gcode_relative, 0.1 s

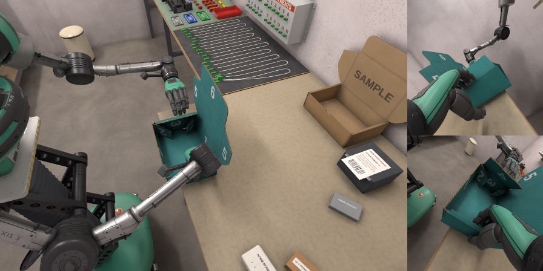R 490 -130 27, 0 -7 -100, 1 100 -7, 18, tips 14 27 125, 21 60 125, 4 61 125, -12 60 121, -28 59 109. L 495 133 61, -1 -67 -74, 2 74 -67, 74, tips 15 -7 124, 23 -100 124, 4 -92 126, -13 -87 122, -27 -89 109. Base. Camera 420 -531 693, 17 62 -76, 95 -30 -4

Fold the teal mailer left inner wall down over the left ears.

T1 G91 G1 X0.0 Y0.0 Z0.0 A0.0 B0.0 C0.0 S0.6
T1 M100 (thumb) 0.0 -2.0 0.7
T1 M100 (index) 1.1 1.6 0.1
T2 G91 G1 X-0.3 Y10.4 Z-0.3 A0.0 B0.0 C0.0 S69.7
T2 M100 (index) 0.6 1.2 0.1
T2 M100 (middle) 0.0 1.9 -0.1
